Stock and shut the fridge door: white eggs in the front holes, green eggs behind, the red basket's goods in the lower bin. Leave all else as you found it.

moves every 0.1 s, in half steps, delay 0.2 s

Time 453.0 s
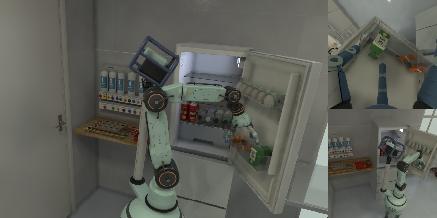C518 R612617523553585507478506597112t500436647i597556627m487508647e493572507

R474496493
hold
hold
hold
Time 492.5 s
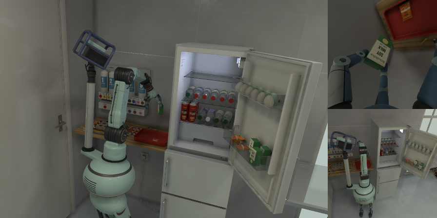C518 R500642718552584516466503594096t500456648i597556627m492510648e442572630

R491436457501464498500
R491438457499462497500
R490438456499462497500
R490438456499462497500
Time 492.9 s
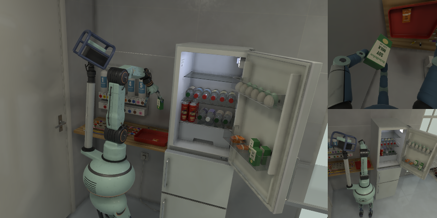C518 R498628709547583531441503581096t500456648i597556627m492510648e436570612

R491438457499464497500
R493440458499464497500
R493446462499466497500
R494456469501474498500
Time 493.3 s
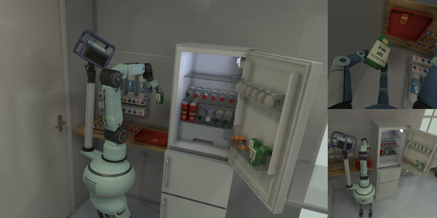C518 R496615700538582543421505561096t500456648i597556627m492510648e428571600

R496468478501480498500
R497484489
R499494497
hold
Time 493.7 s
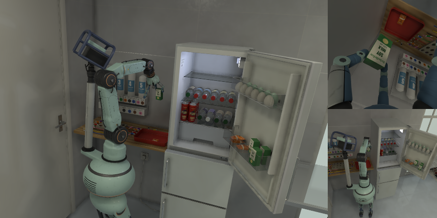C518 R494606694531581550411506546096t500456648i597556627m492510648e421572597

hold
hold
hold
hold
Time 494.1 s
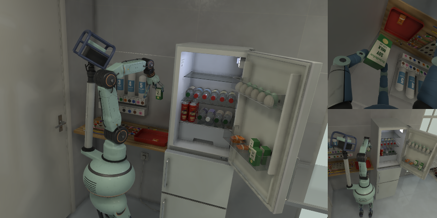C518 R494606694531581550411506546096t500456648i597556627m492510648e421572597

R501500498
hold
R501500498
R500500500500498500500
hold
B497498500
